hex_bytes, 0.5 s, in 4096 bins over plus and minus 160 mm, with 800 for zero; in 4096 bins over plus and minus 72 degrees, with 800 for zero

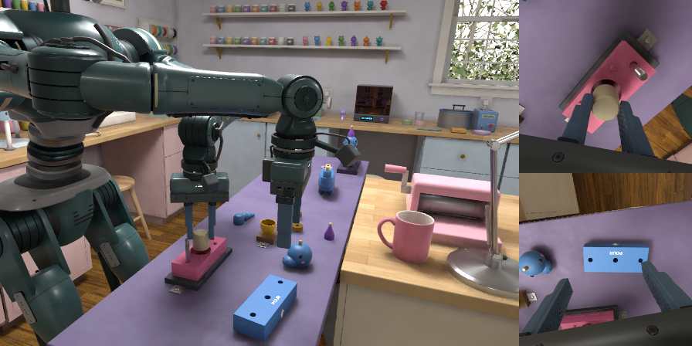R 56 253 543, 0 100 0, -24 0 -97, 84. L -110 333 678, 0 100 0, -99 0 -14, 31. Base. Camera 1212, 1 29 96, 100 -3 0

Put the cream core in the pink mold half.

8008008008008008003C880A81487C800800800CA8800800800
